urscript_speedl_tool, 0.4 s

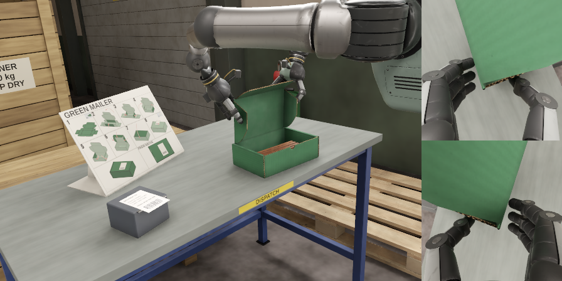R 248 356 1403, -35 86 -38, -83 -9 55, 54, tips 0 -37 145, 23 35 147, 0 34 146, -23 35 147. L 57 358 1271, 48 86 18, 22 8 -97, 54, tips 0 37 145, 23 -35 147, 0 -35 147, -23 -35 147. Base. Camera 541, -3 33 94, 100 8 0

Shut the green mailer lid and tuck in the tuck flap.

speedl(in_tool([0.009, -0.079, 0.047, -0.32, -0.15, -0.22]), a=5) # right
rq_move(146) # right
set_thumb([0.000, 0.000, 0.000]) # right
set_index([0.000, 0.000, 0.000]) # right
set_middle([0.000, 0.000, 0.000]) # right
set_ring([0.000, 0.000, 0.000]) # right
speedl(in_tool([0.011, 0.080, 0.046, 0.35, -0.17, 0.24]), a=5) # left
rq_move(146) # left
set_thumb([0.000, 0.000, 0.000]) # left
set_index([0.000, 0.000, 0.000]) # left
set_middle([0.000, 0.000, 0.000]) # left
set_ring([0.000, 0.000, 0.000]) # left
set_base([0.000, 0.000, 0.000])
